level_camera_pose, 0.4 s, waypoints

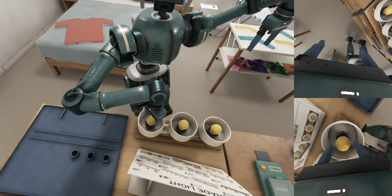R 63 595 311, -1 100 0, -57 0 82, 68. L 531 335 562, 0 100 0, -89 0 -46, 110. Base. Camera 736, 5 81 58, 100 -7 0
R516649328499600500443500582068 L633584390500600500411500454110 B500500500

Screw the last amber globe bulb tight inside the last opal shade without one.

R504636328499600500443500582068
